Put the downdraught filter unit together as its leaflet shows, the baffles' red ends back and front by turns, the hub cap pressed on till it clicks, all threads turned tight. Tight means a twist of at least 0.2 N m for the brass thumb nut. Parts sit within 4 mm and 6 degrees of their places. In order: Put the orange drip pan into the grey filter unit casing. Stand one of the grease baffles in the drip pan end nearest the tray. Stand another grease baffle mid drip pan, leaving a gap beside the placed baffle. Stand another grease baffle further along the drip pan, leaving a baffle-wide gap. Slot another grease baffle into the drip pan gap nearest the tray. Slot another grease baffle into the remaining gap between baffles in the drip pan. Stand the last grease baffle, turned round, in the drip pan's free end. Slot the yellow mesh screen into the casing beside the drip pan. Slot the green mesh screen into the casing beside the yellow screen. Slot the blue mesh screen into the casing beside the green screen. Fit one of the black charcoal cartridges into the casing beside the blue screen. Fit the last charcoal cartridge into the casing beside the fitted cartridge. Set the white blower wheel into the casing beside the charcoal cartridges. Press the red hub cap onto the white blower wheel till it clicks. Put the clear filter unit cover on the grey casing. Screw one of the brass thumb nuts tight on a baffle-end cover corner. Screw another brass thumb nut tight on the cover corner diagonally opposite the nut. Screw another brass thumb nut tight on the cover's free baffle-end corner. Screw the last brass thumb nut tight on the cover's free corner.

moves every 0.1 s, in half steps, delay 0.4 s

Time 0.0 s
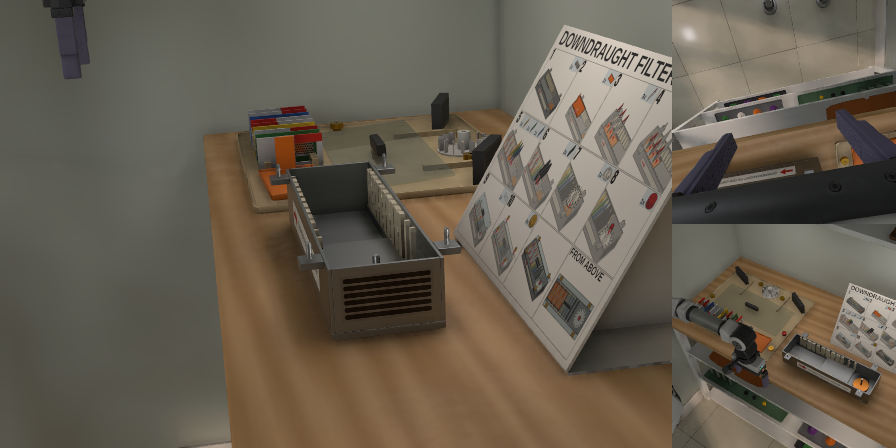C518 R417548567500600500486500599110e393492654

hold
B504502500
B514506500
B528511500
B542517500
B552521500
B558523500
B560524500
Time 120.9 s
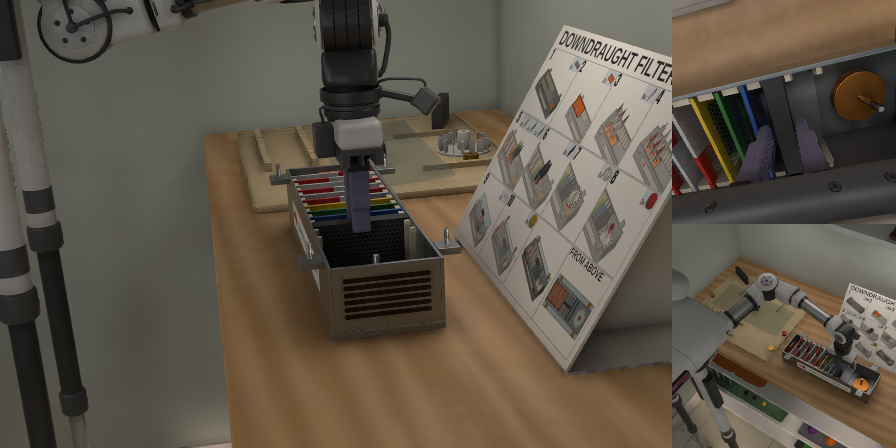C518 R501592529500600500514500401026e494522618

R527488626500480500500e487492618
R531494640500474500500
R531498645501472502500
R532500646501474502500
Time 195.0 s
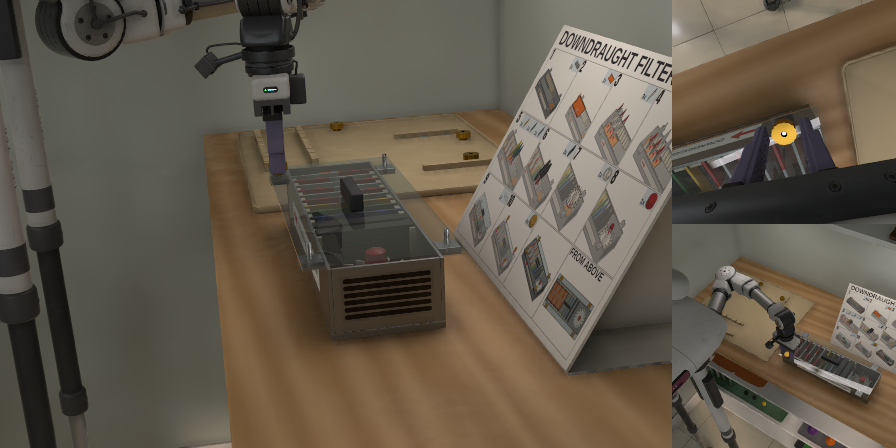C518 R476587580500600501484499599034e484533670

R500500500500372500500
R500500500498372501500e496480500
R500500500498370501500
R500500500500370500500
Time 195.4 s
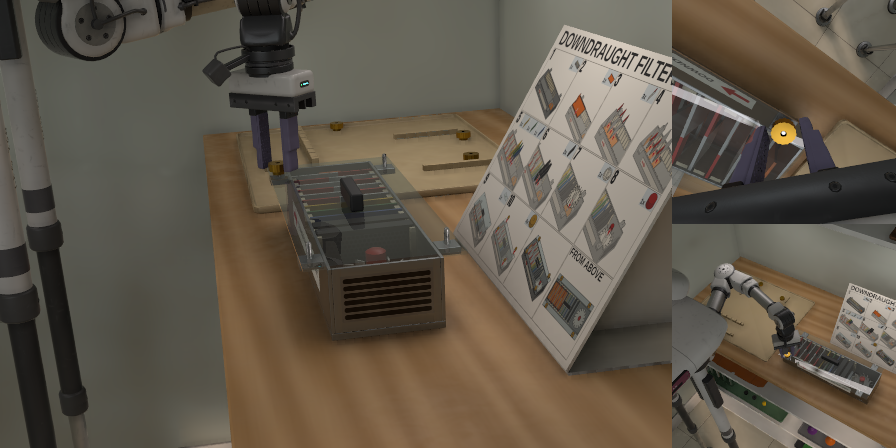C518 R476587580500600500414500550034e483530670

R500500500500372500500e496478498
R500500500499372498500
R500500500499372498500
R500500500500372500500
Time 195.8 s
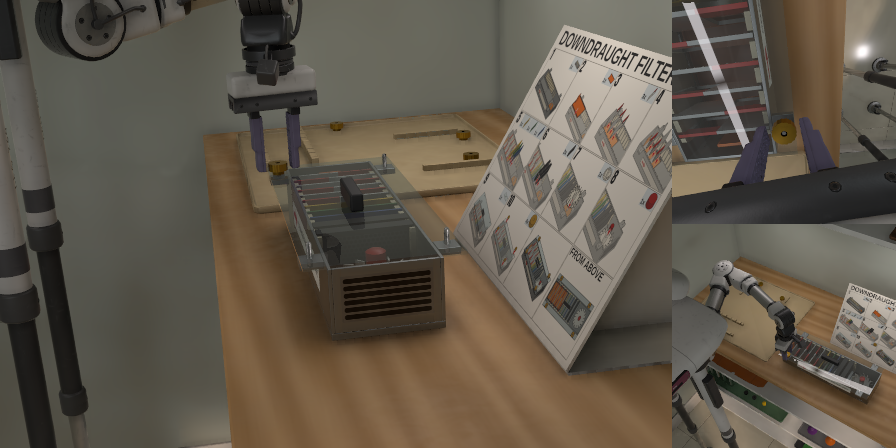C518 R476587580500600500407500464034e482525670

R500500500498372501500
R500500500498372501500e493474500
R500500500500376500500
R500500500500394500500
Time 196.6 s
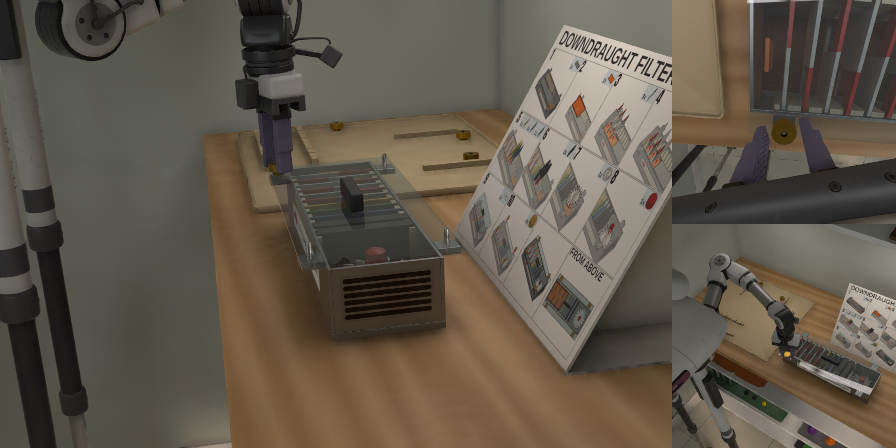C518 R476587580500600500552500415034e480514669

hold
hold
hold
hold
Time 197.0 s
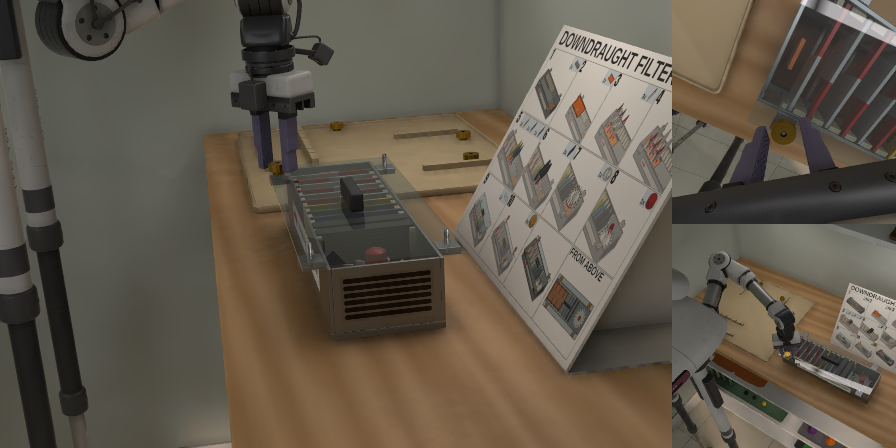C518 R476587580500600500575500433029e479510669

R500498500500528500500
R500498500500558500500e505522504
R500498500500592500500
R500498500500614500500
R500498500500626500500
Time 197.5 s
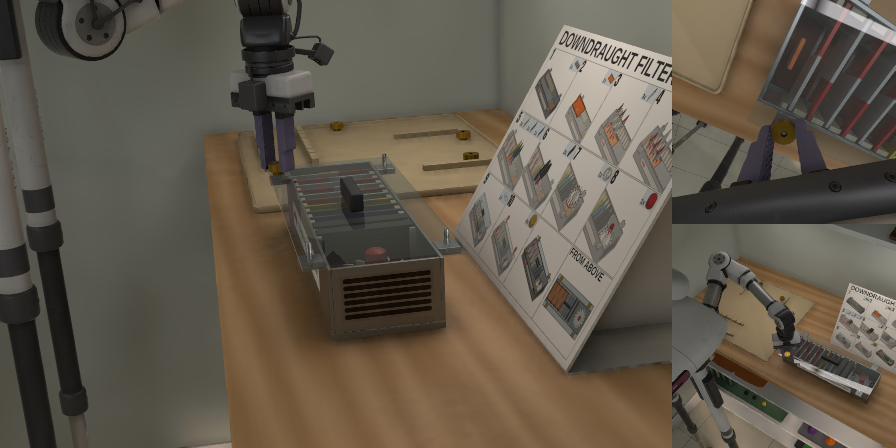C518 R476587580500600500574500432025e479510669

R500498500500628500500
R500498500500628500500
R500498500500628500500e507532503
R500498500500628500500
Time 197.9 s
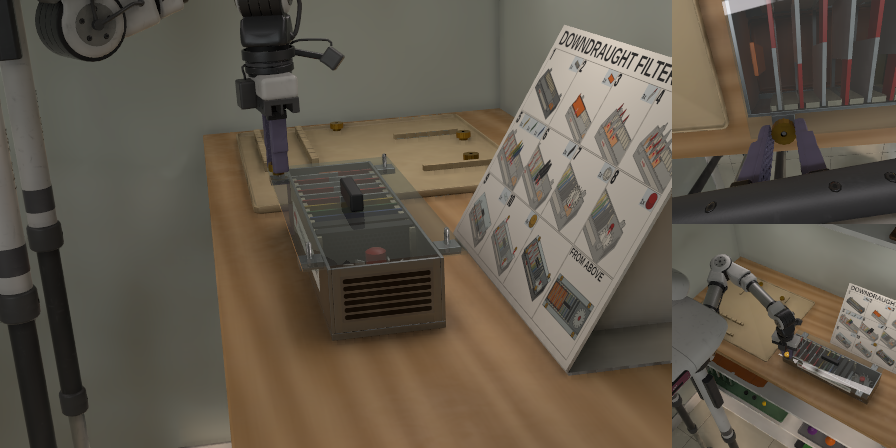C518 R476587580500600500516500401025e481515670

R500498500500628500500
R500498500500628500500
R500498500500628500500
R500498500500628500500e503524498
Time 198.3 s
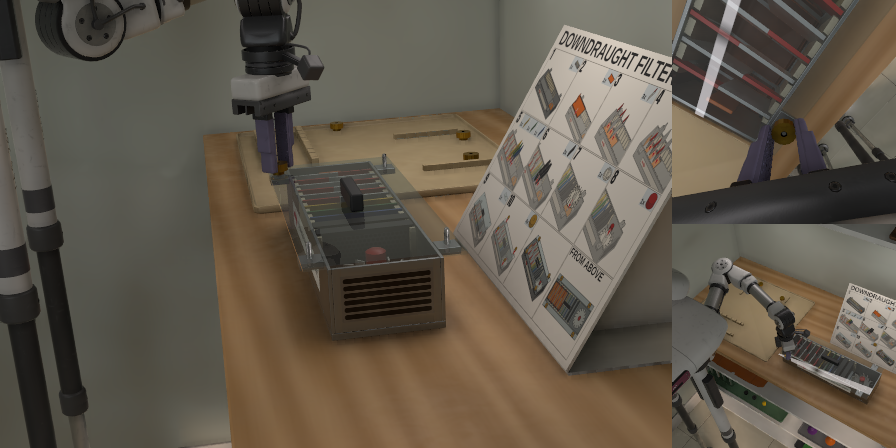C518 R476587580500600500434500425024e482521670

R500498500502628499500
R500498500502628499500
R500498500500628500500e503524501
R500498500500628500500
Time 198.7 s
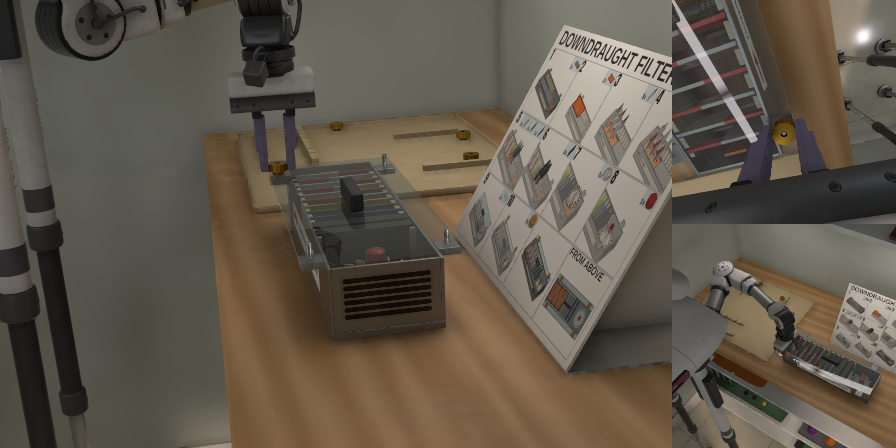C518 R476587580500600500400500504024e483526671

R500498500500624500500
R500498500500606500500
R500498500500586500500
R500498500500564500500
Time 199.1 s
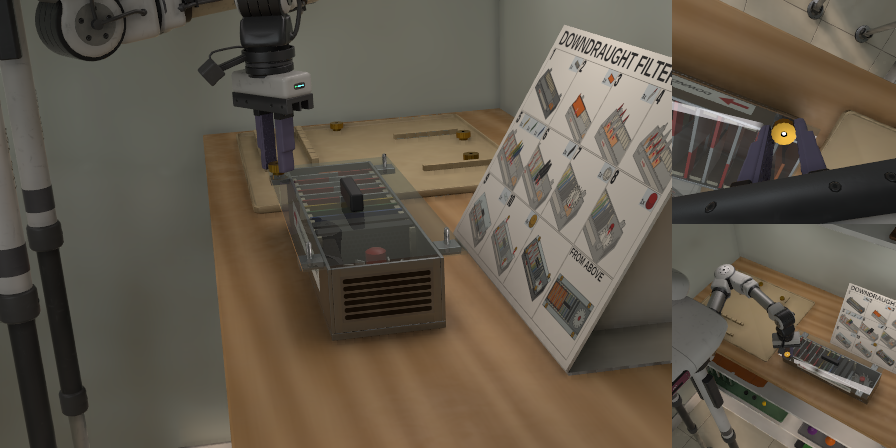C518 R476587580500600500440500580024e483531670

R500498500500548500500
R500498500500534500500
R500498500500526500500
R500498500500522500500
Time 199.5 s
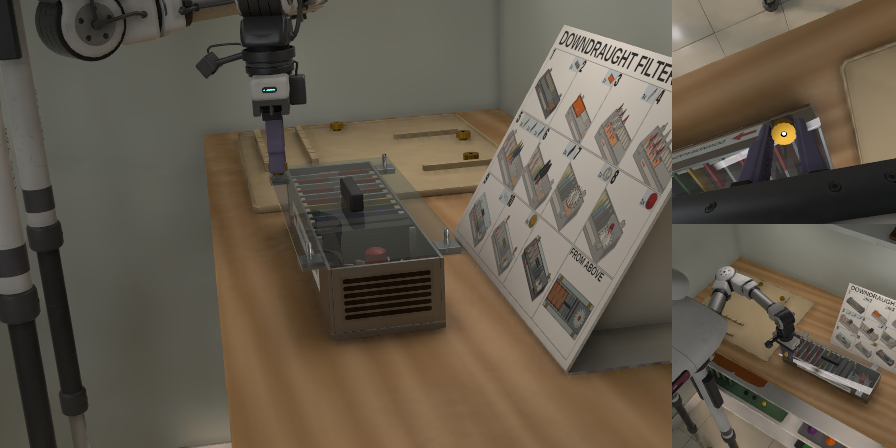C518 R476587580500600500505500600024e484534670

R500498500500522500500
R500498500500522500500e501506497
R500498500500522500500
R500498500500522500500
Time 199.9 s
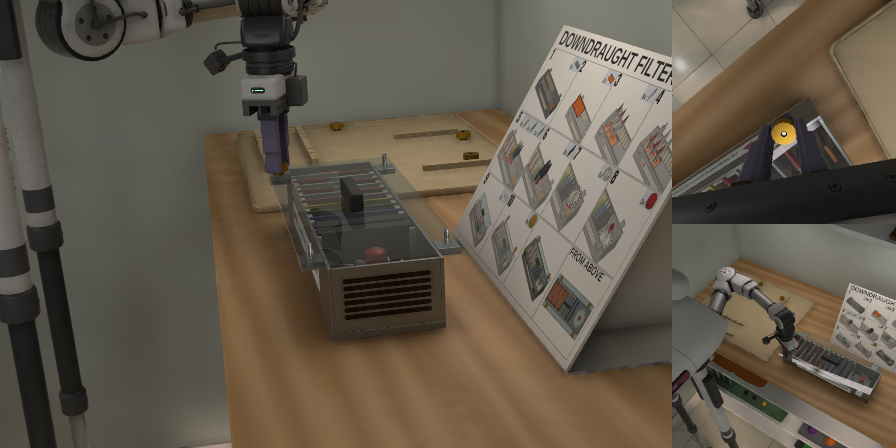C518 R476587580500600500527500596024e484535670

R500498500500522500500
R498498501500516500500
R498498501500512500500
R500498500500510500500
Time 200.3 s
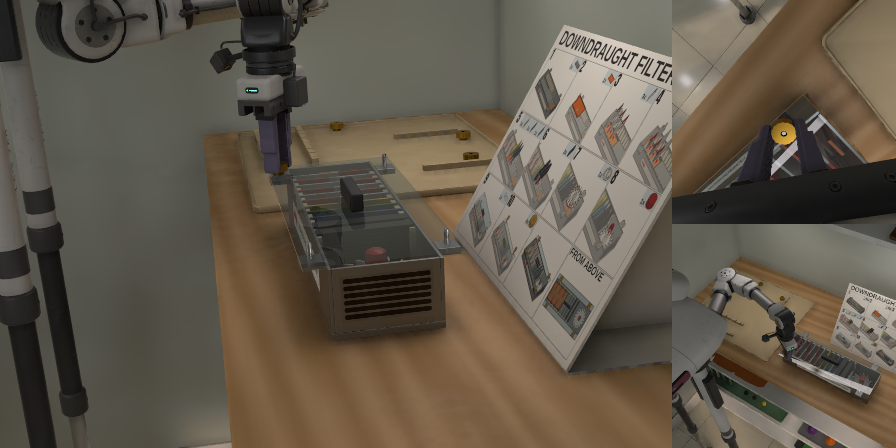C518 R476587580499600500541500591024e484536670

R500498500500508500500
R500498500500508500500
R500498500500508500500
R500498500500510500500
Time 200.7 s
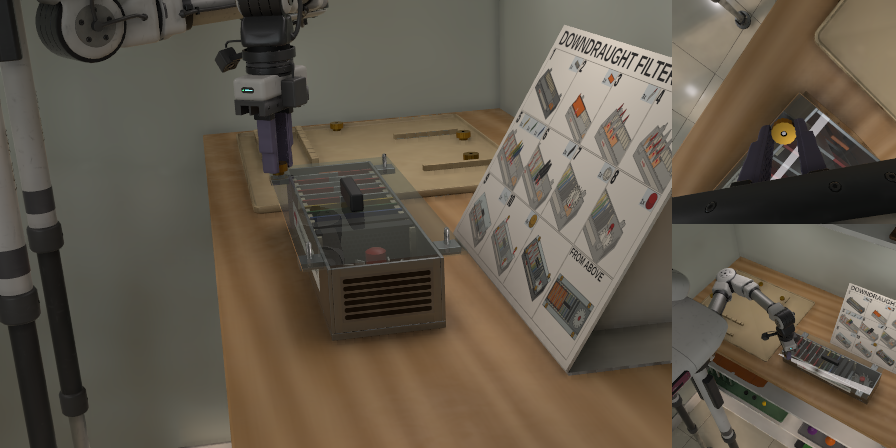C518 R476587580500600500550500587024e484536670

R500498500500510500500
R500498500500510500500
R500498500499508498500
R500498500499508498500
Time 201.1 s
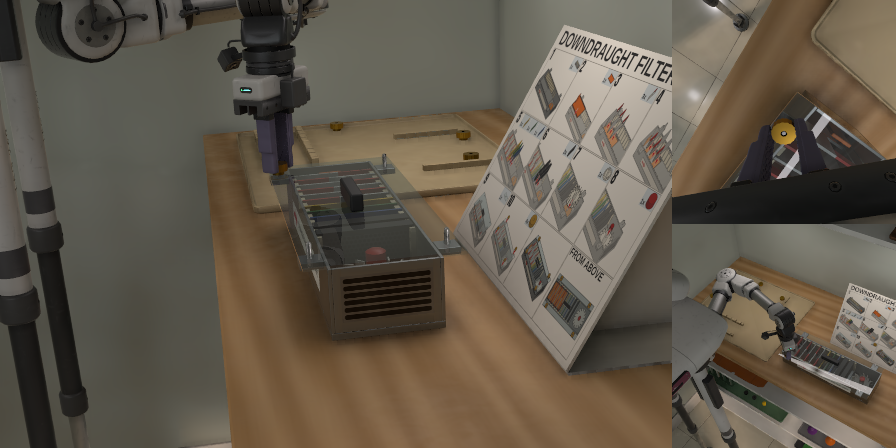C518 R476587580499600500554500584024e484536670

R498498501500508500500
R498498501500510500500
R500498500500510500500
R500498500500510500500
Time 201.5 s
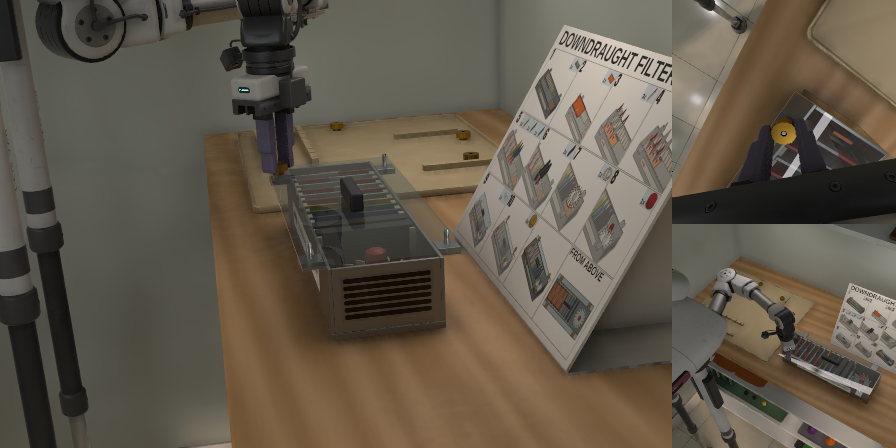C518 R476587580500600500558500581024e484536670

R500498500502508499500
R500498500502510499500
R500500500500498500500
hold
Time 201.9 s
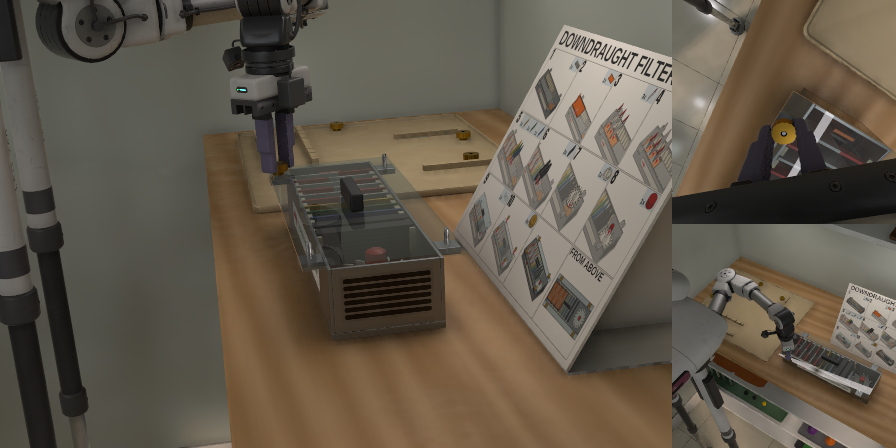C518 R476587580500600500562500578025e484537670

hold
hold
hold
R500500500500500500512
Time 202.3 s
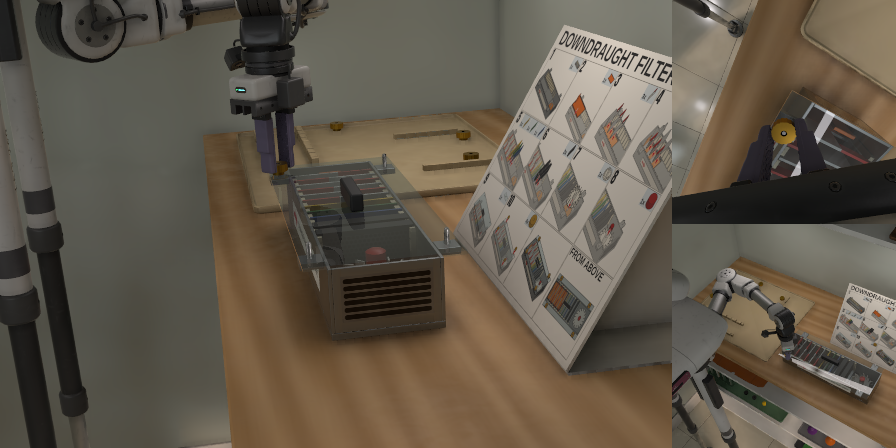C518 R476587580500600500563500577025e484536670

hold
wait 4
R500496500
R500482500
R500468500
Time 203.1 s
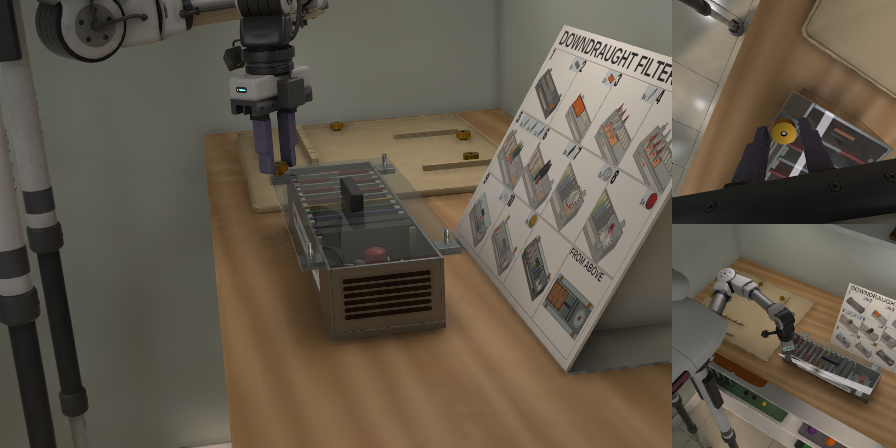C518 R476587580500600500563500578037e484536670

R501460502
R509462511
R526472528500498500500
R544482546500488500504
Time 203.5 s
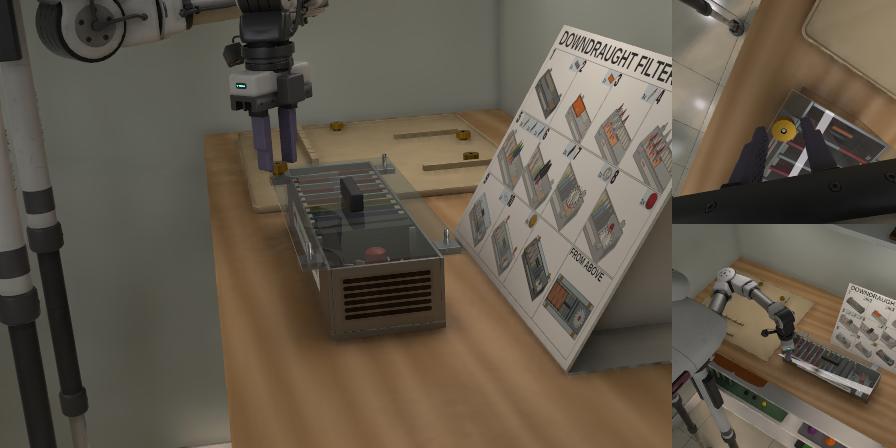C518 R476585580500600500563500578036e484536670

R559490560500464500500
R566494568500442500500
R571498572500428500500
R572498573500424500500
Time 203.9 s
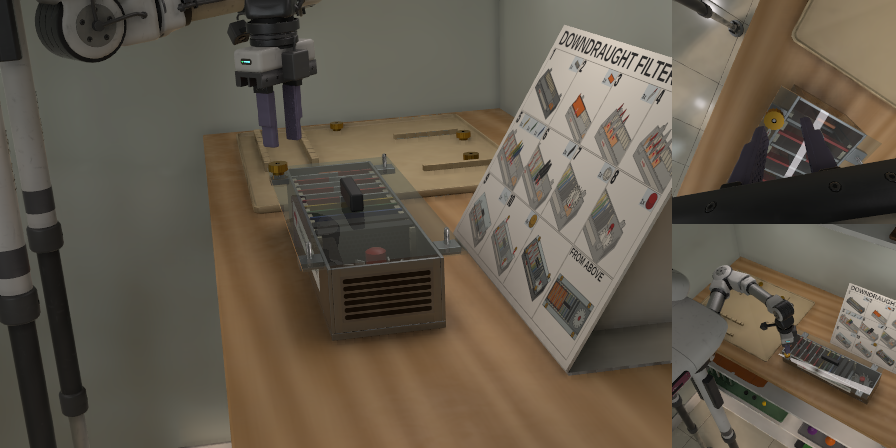C518 R479578583500600500562500578036e482532672

R572500573500422500500
R572500573500422500500
R570500574500424500500
R573500575500424500500
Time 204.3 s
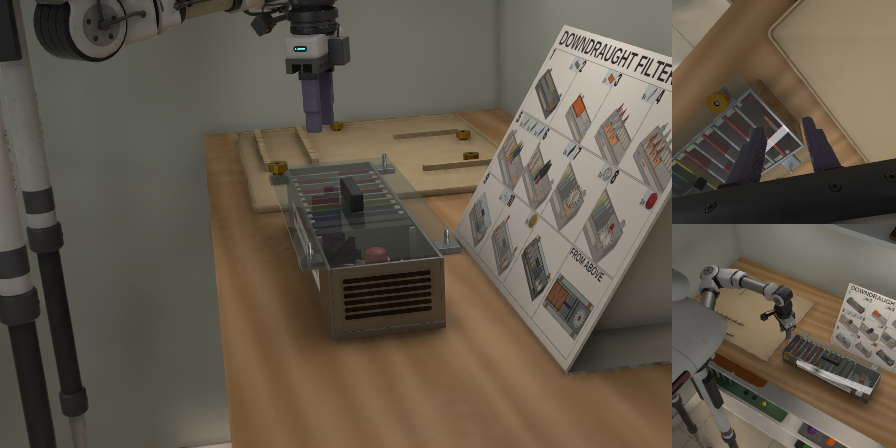C518 R493577597500600499526500596040e474532683

R573500575500424500500
R573500575502424499500
R572500573502424499500e489498509
R572500573500422500500
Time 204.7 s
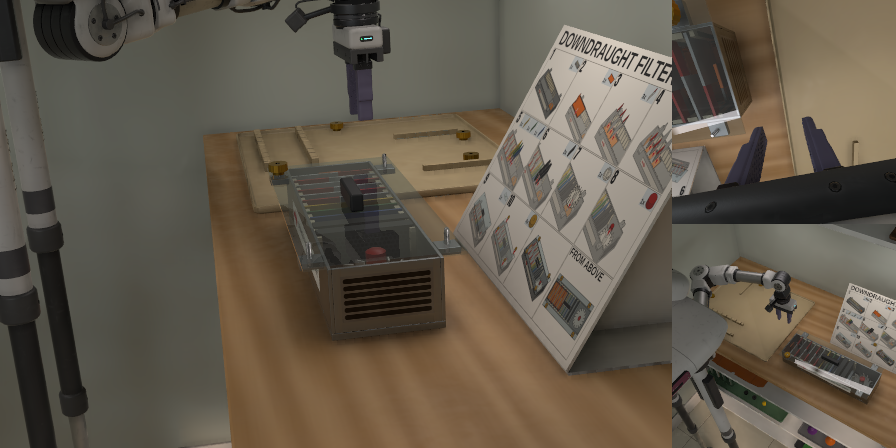C518 R507577611500600499473501596040e467531691

R572500573500422500500
R573502575502424499500
R572504573502424499500
R571510572499424498500
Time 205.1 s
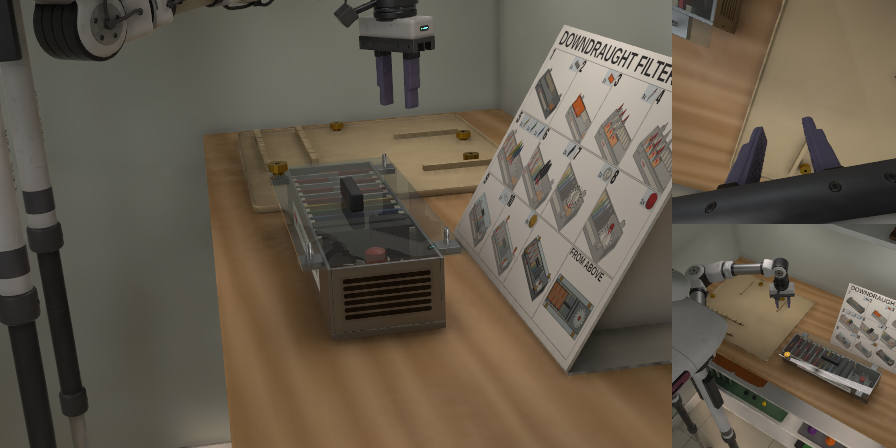C518 R522577626500600500427500569040e463530694

R566518568499428498500
R560530562502440499500
R554548554502464499500
R545562543
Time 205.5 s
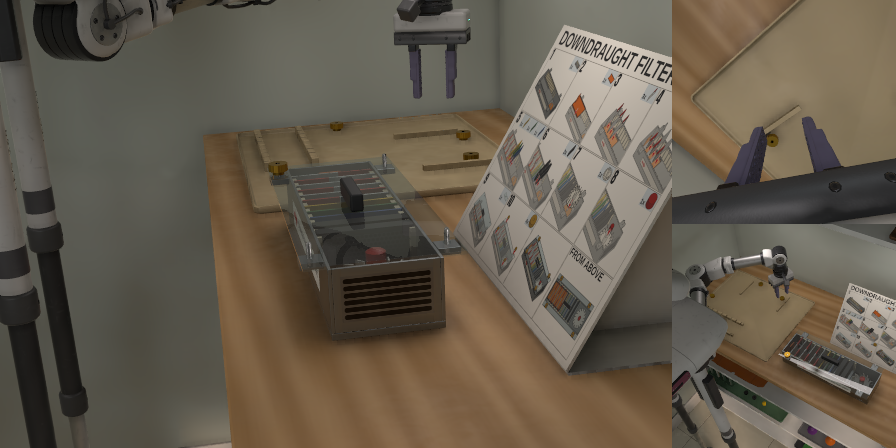C518 R537578641499600500402499521040e463529694

R528564527
R514554512
R504534502
hold
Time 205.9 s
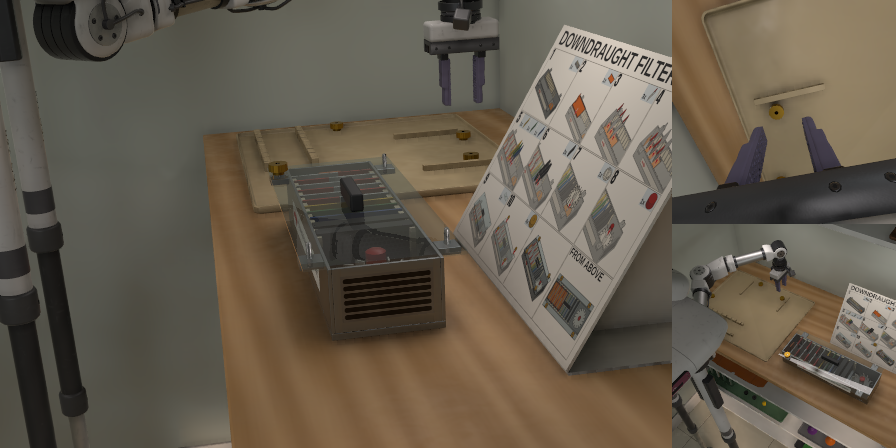C518 R549585653499600500401499486040e466531691

hold
hold
R499516498
R499532498
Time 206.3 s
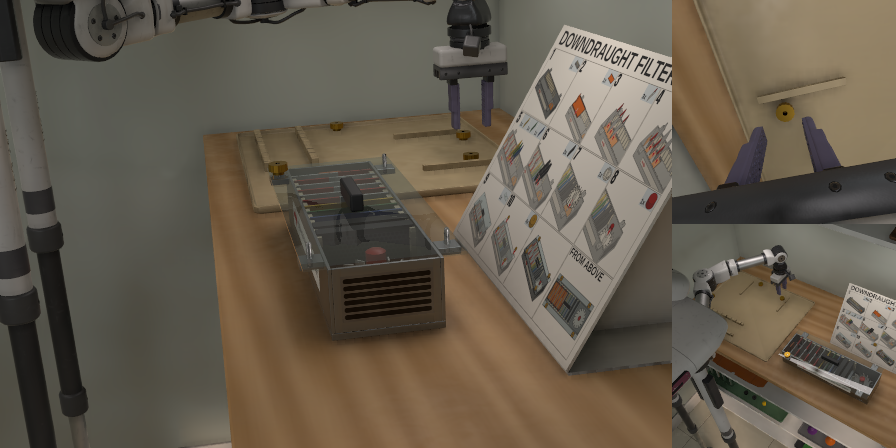C518 R551594656500600500401500486040e468536691

R499550498
R500556500
R499554498
R500540500
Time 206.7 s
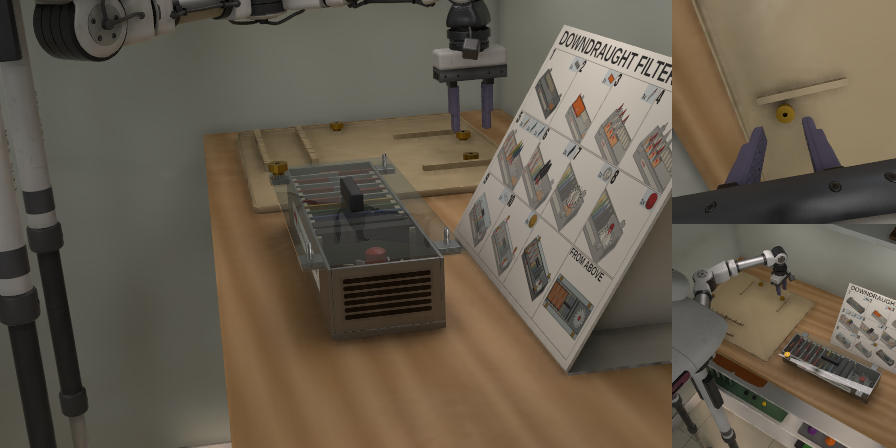C518 R551596656500600500401500487040e467537691

R500520500
hold
hold
R500500500500500500460
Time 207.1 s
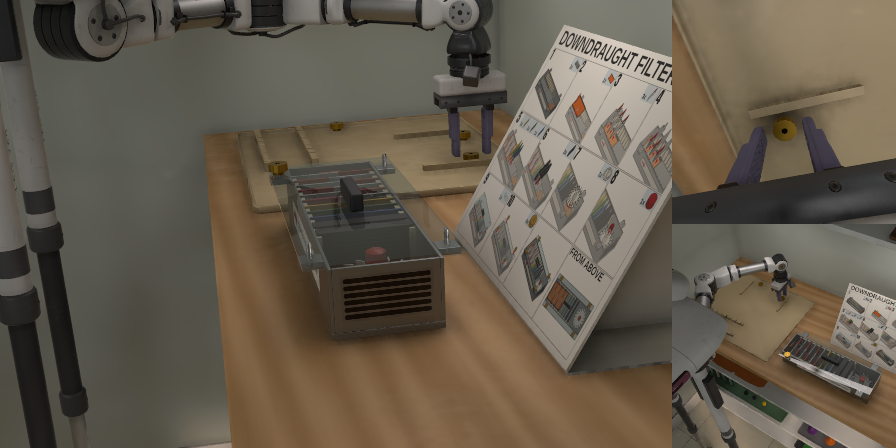C518 R551607655500600500401500487040e467542691

hold
hold
hold
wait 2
R500498500
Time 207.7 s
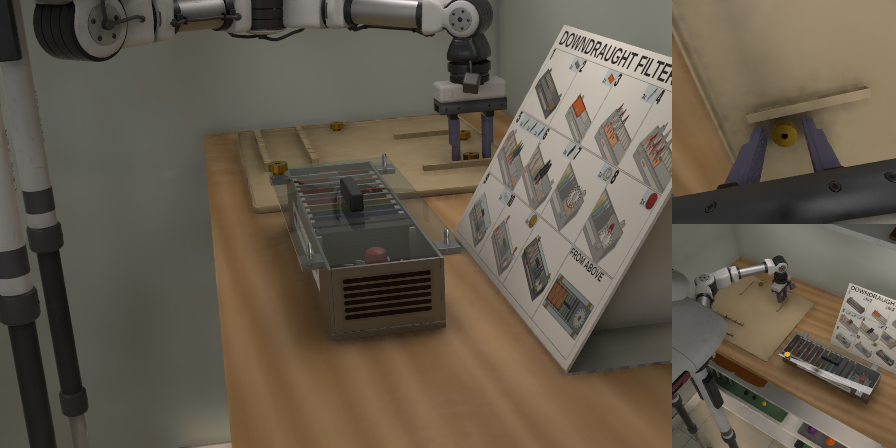C518 R551608655500600500401500487040e468543691

R500486500
R500468500
R500440500
R499418498e497464502
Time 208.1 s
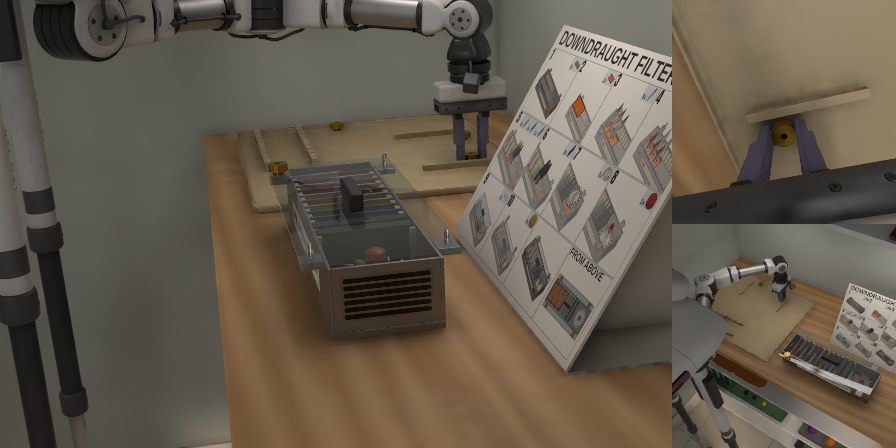C518 R551608655500600500401500487025e468543691

R496404493e500462500
R493406481e501458495
R487418454500498500500
R478438425500496500500
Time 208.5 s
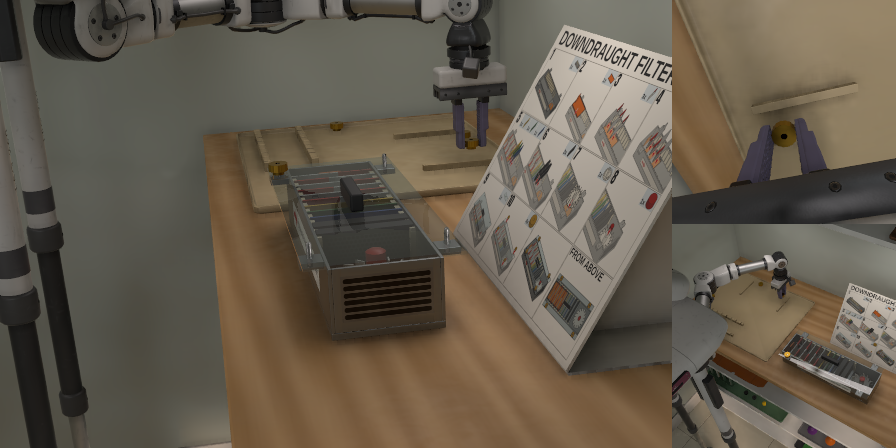C518 R551600655500600500401500487025e467540691

R468460393500494500500
R462486371500494500500
R459500361498494501500
R458502360498494501500
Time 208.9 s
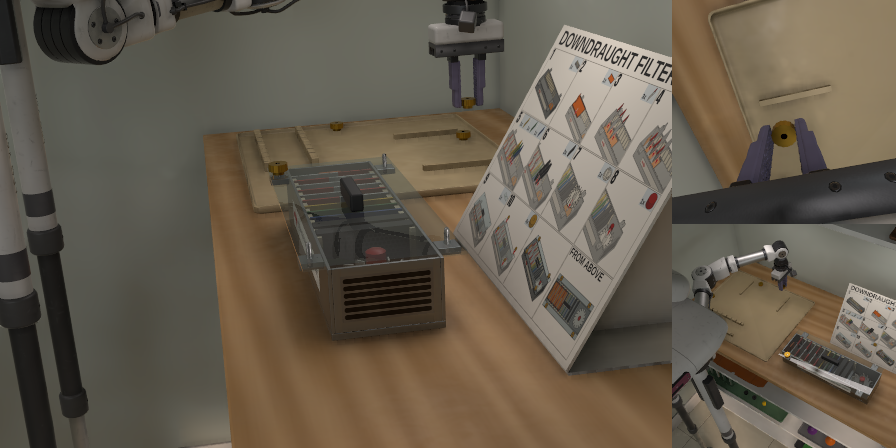C518 R549583649500600500401500486025e468532690

R458500360498492501500
R461500358500492500500
R464500358500492500500e552498427
R467500359498494501500
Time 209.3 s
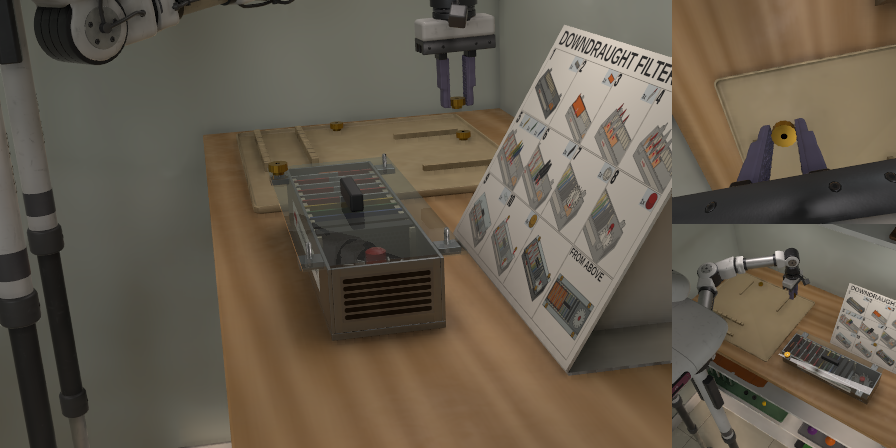C518 R541579624500600500402500482025e472528685

R470500357498494501500
R474502357500494500500
R478498355500492500500
R481498355499492498500
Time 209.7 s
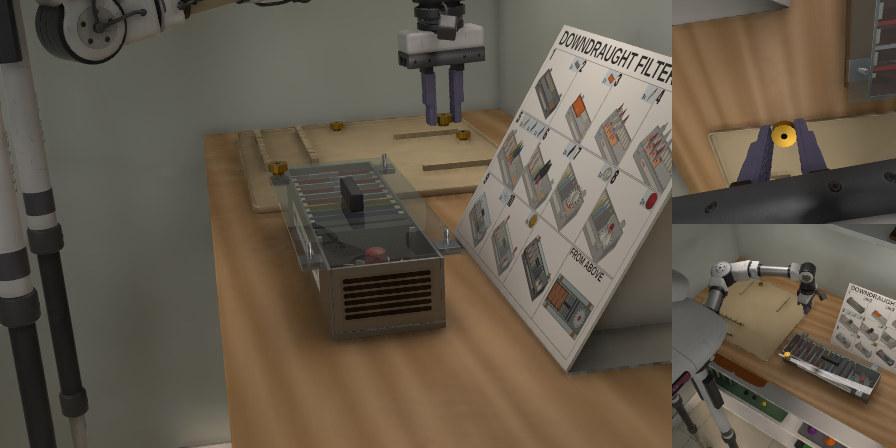C518 R533579596500600500403500476025e481527673

R483498356497492499500
R485500355497494499500
R490500355500494500500
R491498354499494498500
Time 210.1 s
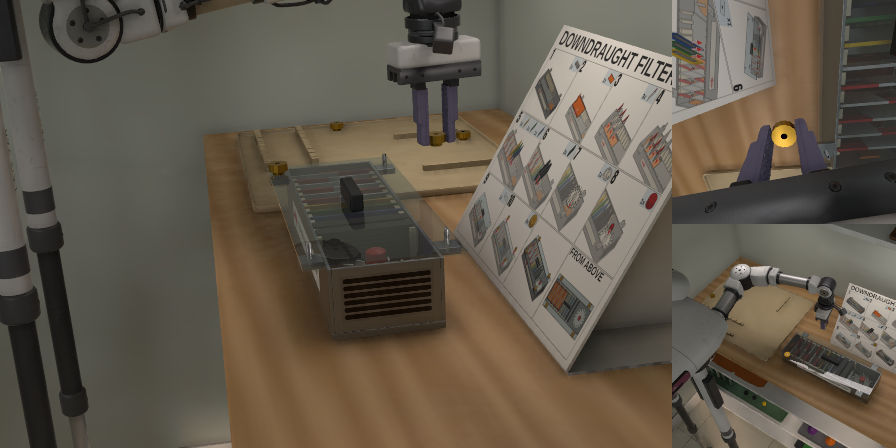C518 R528579567499600500404500471025e491526653

R494498354499492498500
R495500356499492498500
R496502365499494498500
R496504381499496498500
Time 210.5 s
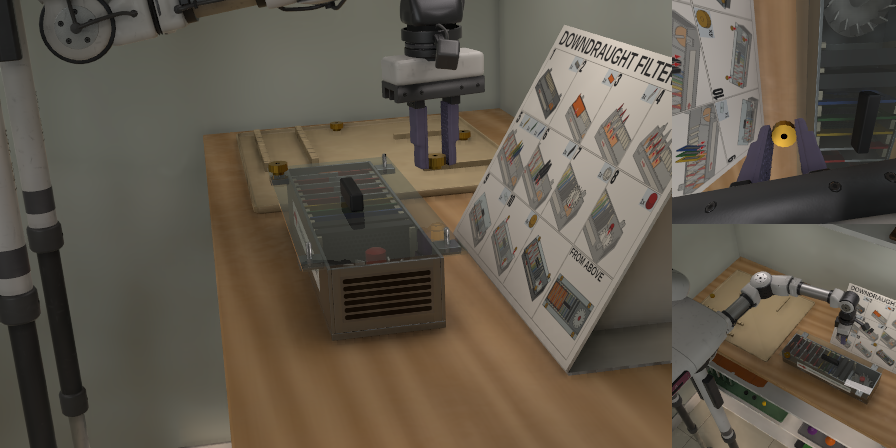C518 R525579538499600501406499467025e495526627

R499512417
R501518451499498498500
R504516479
hold
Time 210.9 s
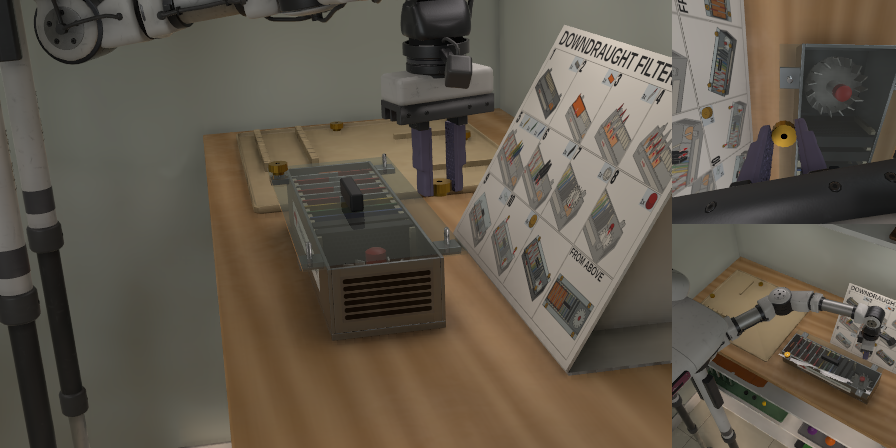C518 R524579510499600500407500462025e491526597

hold
R501502502
hold
hold
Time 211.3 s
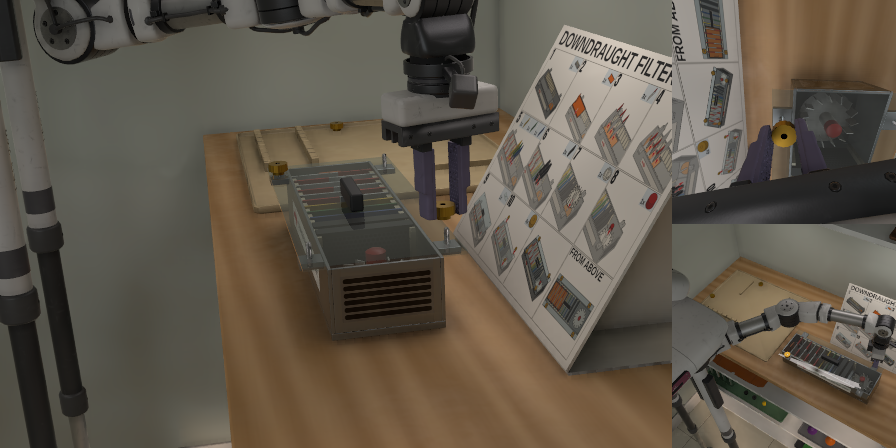C518 R523582500500600500408500461025e485529583

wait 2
R503504501
R503510501
R503512501
R503512501
R501510502
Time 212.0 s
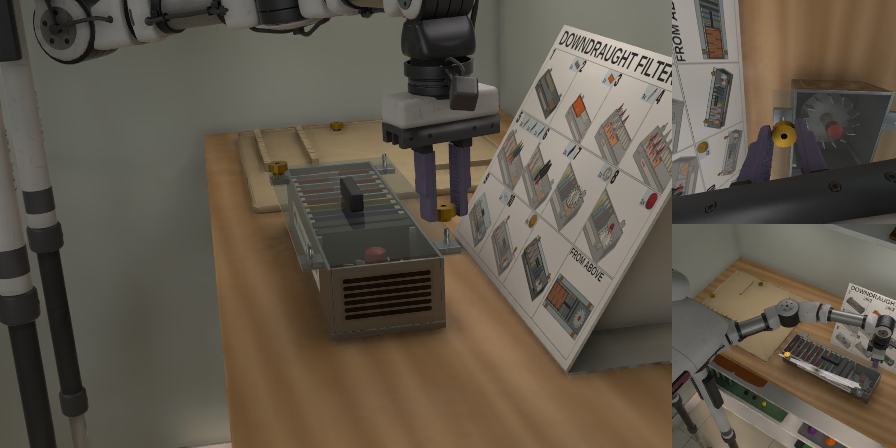C518 R523583501500600500408500461025e485529583

R500512500
R500512500
R500512500
R500510500
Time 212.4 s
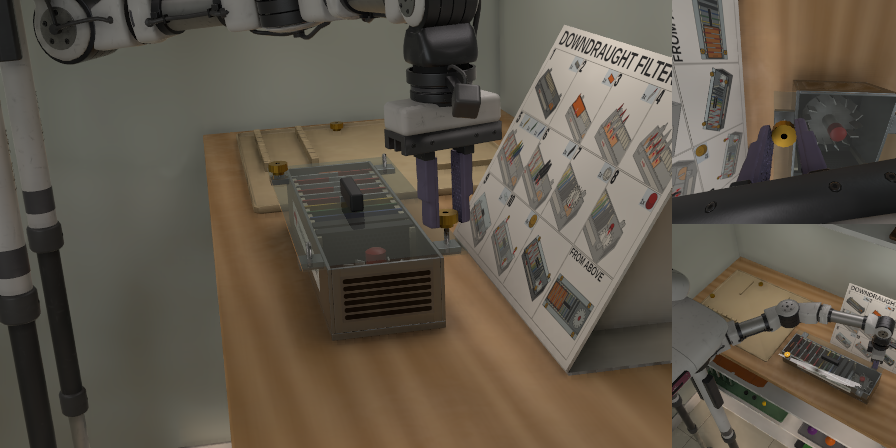C518 R524585501500600500408500461025e485530583

R500508500
hold
hold
R500504500500528500500
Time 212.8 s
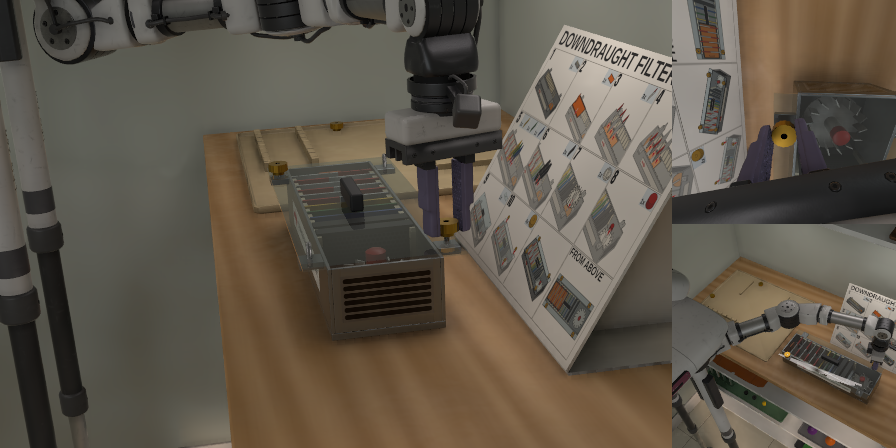C518 R524587501500600500408500461025e485531583

R500504500500558500500
R500504500500588500500
R500504500500604500500
R500504500500614500500
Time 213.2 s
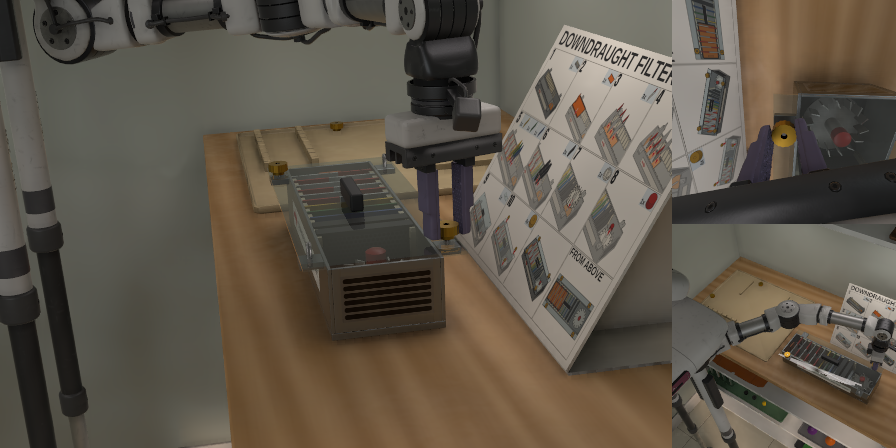C518 R524588501500600500407500462025e485531583

R500504500502616499500
R501504502502618499500
R503504501502618499500
R503504501500616500500
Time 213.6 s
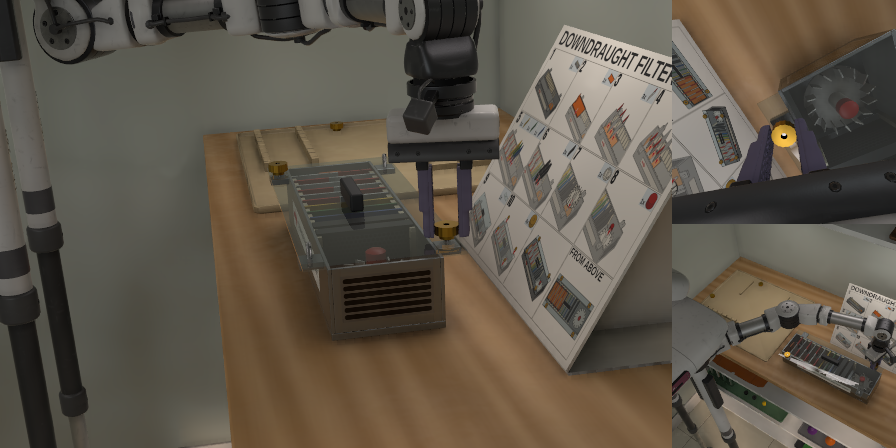C518 R524588501500600499403500522025e486532583

R502504499500616500500
R502504499502616499500
R502504499501616497500
R502504499499616498500
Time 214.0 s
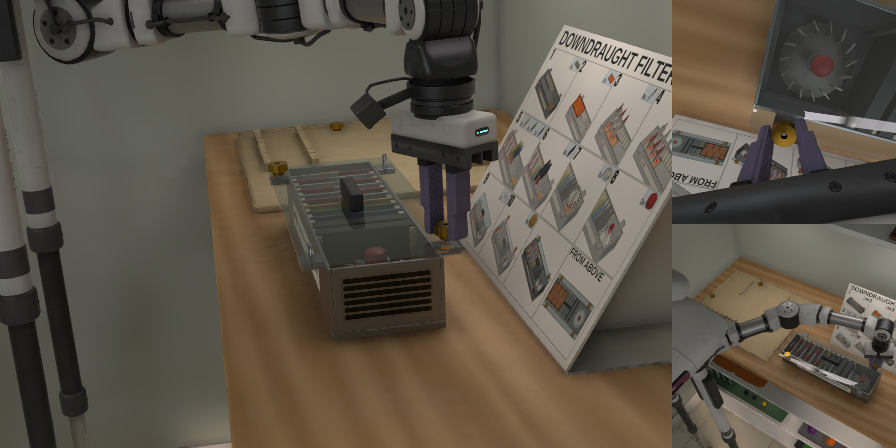C518 R524588501500600500449500586025e486532583

R502504499500614500500
R502504499500600500500
R502504499500580500510
R502504499499548498509
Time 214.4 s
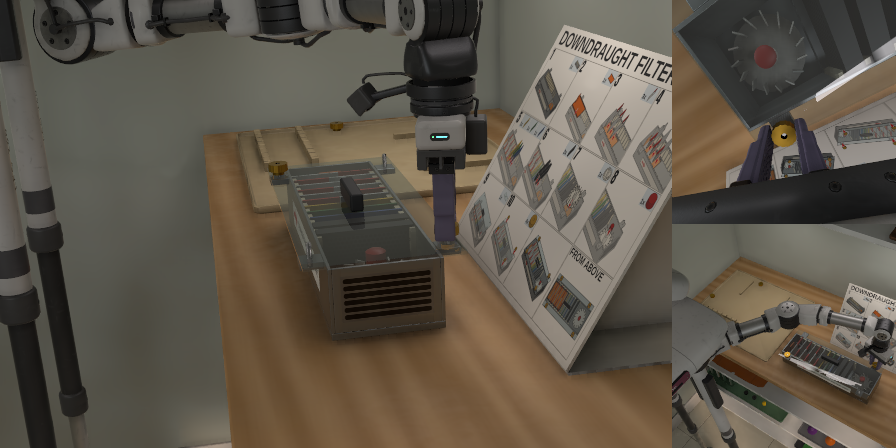C518 R524588501500600500525500597025e486532583

hold
R502502499500504500500
R499500498500496500500
R499500498500474500500
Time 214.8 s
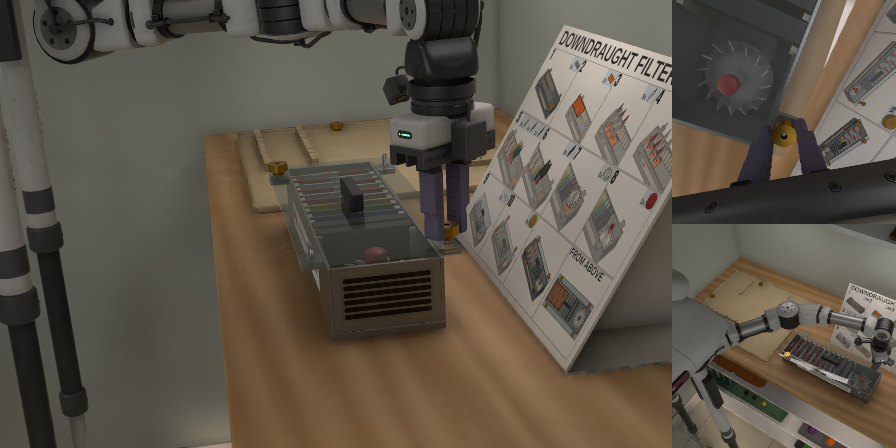C518 R524588501500600500577500564027e486533583

R500500500500444500500
R500498500500412500500
R500498500500390500500
R500500500500378500500
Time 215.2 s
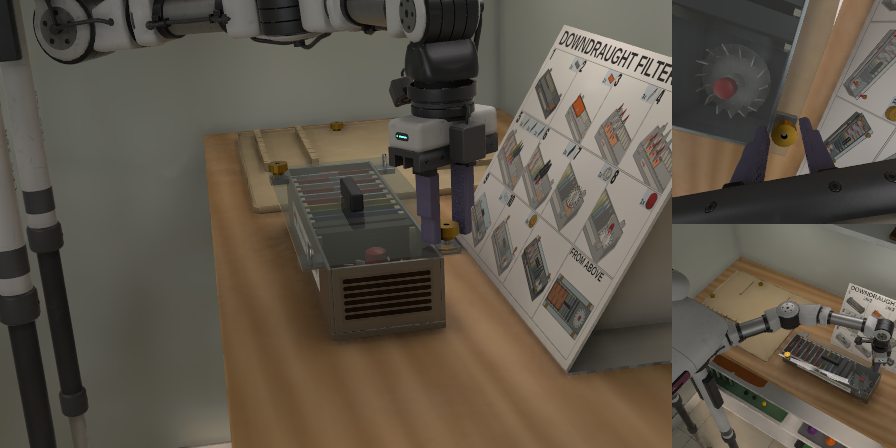C518 R524588501500600499578500562034e486533583

R500500500498374501500
R500500500498374501500
R501500502498376501500
R500500500498376501500
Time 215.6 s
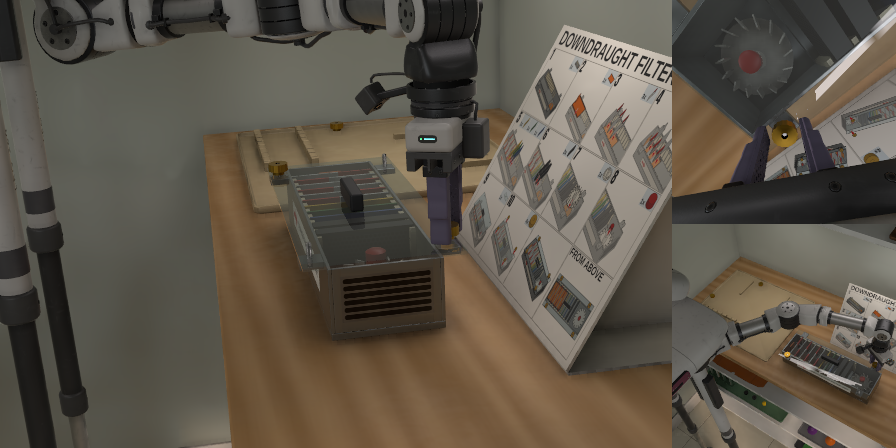C518 R524588501500600500526500596034e486532583

R500500500500376500500
R500500500500376500500
R500500500498376501500
R500500500498374501500
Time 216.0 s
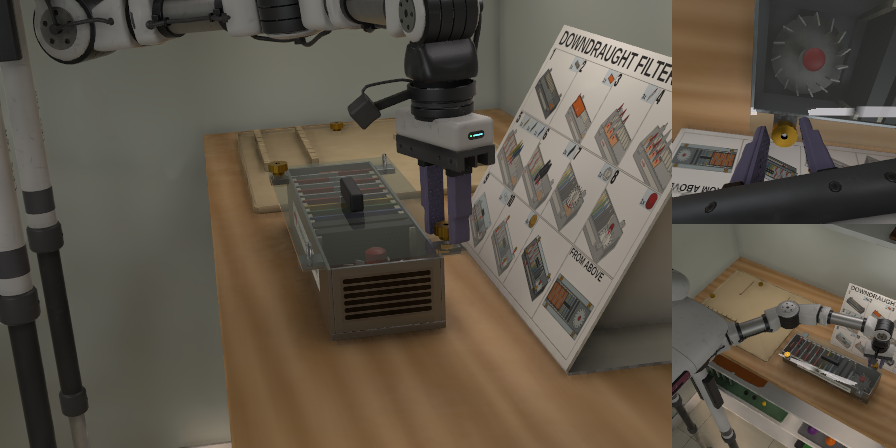C518 R524588501500600500444500583034e486532583

R500500500498374501500e502506499
R499500498500376500500
R500502500500376500500
R500500500500376500500
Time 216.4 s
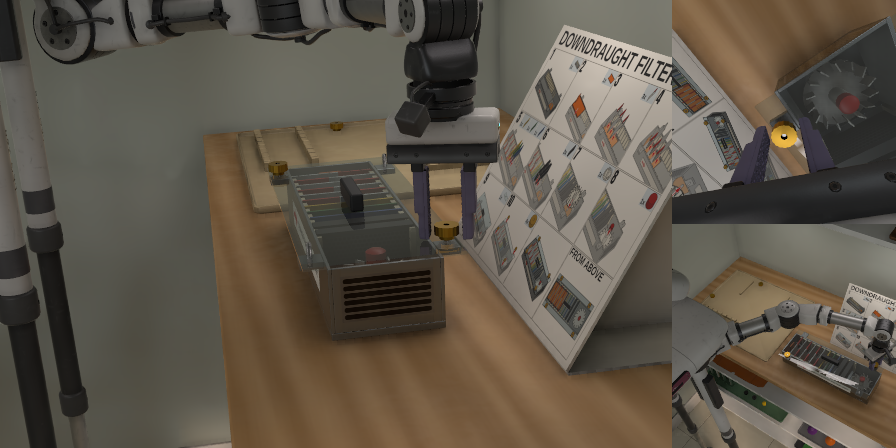C518 R524588501500600500401500511034e486532583

R500500500498376501500
R500500500498376501500
R501500502498374501500
R500500500500374500500
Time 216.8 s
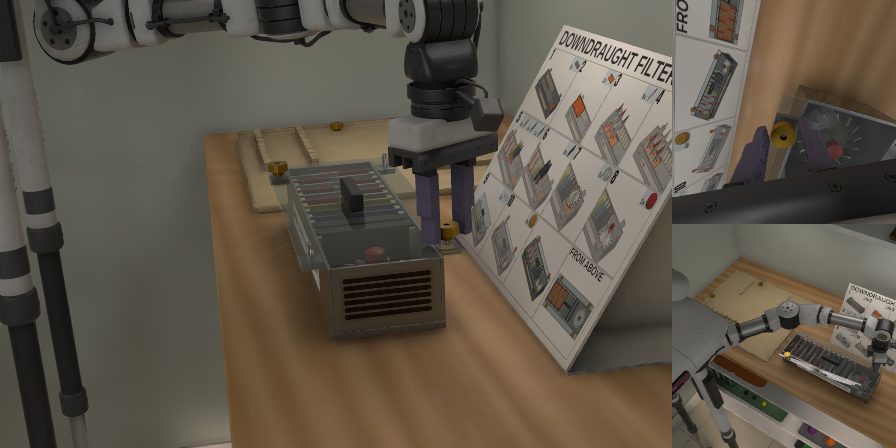C518 R524588501500600500427500431034e485532583

R500500500500376500500
R499500498500376500500
R500500500498376501500
R500500500498376501500
